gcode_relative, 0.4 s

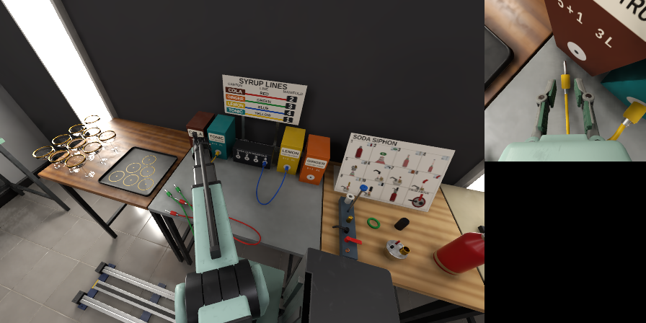R 469 -659 38, 38 -41 -83, -73 -68 0, 33. Base. Head -73 45. Camera -21 92 857, 21 -68 -71, -96 -29 0

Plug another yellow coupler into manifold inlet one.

G91 G1 X2.8 Y-2.4 Z-8.5
